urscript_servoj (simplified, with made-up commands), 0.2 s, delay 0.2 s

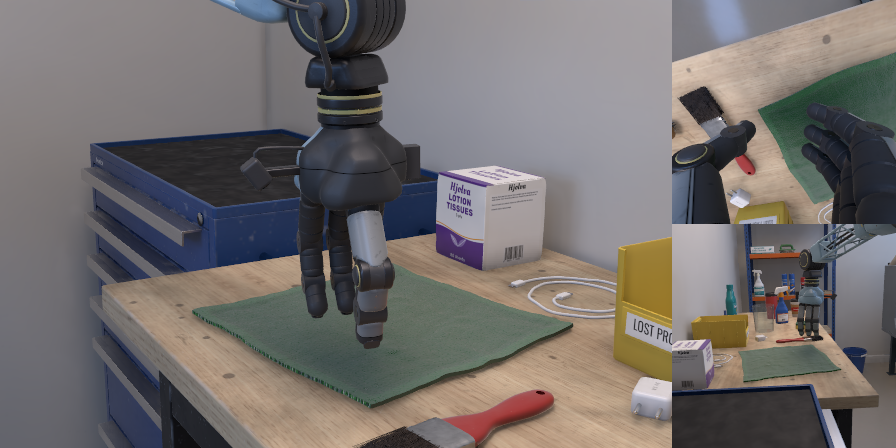R joints 22 77 9 32 -8 70 -135, 965 -305 989, 3 2 -100, -47 88 0, 63, tips 0 -49 176, 30 37 178, 0 37 178, -30 37 178. Torso joints 667. Camera 1153 -1095 1279, -25 94 -25, 97 26 0
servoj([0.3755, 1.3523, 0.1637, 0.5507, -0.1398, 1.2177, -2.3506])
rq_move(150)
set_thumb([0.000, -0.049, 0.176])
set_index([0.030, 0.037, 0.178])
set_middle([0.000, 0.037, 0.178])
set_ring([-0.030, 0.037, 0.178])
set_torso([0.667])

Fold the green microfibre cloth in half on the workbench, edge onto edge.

servoj([0.3698, 1.3813, 0.1630, 0.5045, -0.1409, 1.2266, -2.3514])
rq_move(176)
set_thumb([0.000, -0.035, 0.174])
set_index([0.030, 0.030, 0.177])
set_middle([0.000, 0.030, 0.177])
set_ring([-0.030, 0.030, 0.177])
